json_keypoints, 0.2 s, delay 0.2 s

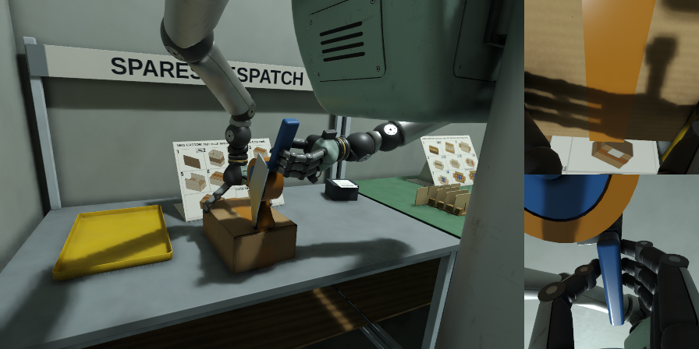R 346 9 1129, 3 100 -5, -88 0 -47, 16, tips 0 -17 144, 23 16 146, 0 16 146, -23 16 146. L 587 4 914, 1 -1 -100, 2 100 -1, 126, tips 0 100 127, 23 -102 129, 0 -102 129, -23 -102 129. Base. Camera -180 344 1247, 85 -47 -25, -47 -88 3
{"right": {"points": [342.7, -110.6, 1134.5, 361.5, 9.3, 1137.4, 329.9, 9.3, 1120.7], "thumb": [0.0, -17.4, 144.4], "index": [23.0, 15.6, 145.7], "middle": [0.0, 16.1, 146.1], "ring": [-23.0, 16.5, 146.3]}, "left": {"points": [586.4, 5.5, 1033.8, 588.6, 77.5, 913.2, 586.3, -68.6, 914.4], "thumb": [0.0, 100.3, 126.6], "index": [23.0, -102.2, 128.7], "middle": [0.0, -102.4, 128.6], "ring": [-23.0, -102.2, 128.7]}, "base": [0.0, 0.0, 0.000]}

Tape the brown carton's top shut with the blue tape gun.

{"right": {"points": [325.2, -110.2, 1128.4, 337.7, 9.6, 1128.6, 319.8, 9.6, 1117.1], "thumb": [0.0, 10.0, 130.7], "index": [23.0, -0.8, 138.7], "middle": [0.0, 0.4, 140.2], "ring": [-23.0, 0.6, 139.8]}, "left": {"points": [586.2, 6.2, 1032.8, 588.3, 78.4, 912.2, 586.0, -67.7, 913.3], "thumb": [0.0, 98.4, 128.0], "index": [23.0, -96.6, 132.7], "middle": [0.0, -98.7, 131.3], "ring": [-23.0, -99.6, 130.9]}, "base": [0.0, 0.1, 0.000]}
